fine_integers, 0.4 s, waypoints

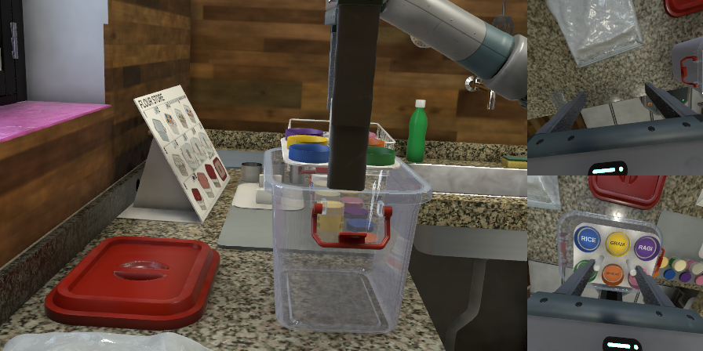R 493 138 303, 0 -1 -100, 14 -99 1, 87. L 480 556 310, 0 0 -100, 0 -100 0, 128. Base. Camera 485 1005 392, 13 -96 -23, -99 -14 4
49319,13834,30275,31240,2266,-16,8704,48023,55650,30966,31397,15,-23,12800,0,0,0

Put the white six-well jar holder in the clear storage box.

48466,15484,15121,31311,2271,5,7712,48050,55587,30975,31397,15,-29,12800,-1,19,3
